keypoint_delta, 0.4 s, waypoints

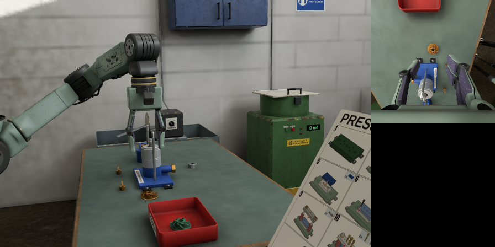R -108 223 948, 0 100 1, -97 0 -23, 62. Base. Camera 370, -1 18 98, 100 3 0

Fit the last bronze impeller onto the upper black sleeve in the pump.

R500627497502499499502499497 B500500500
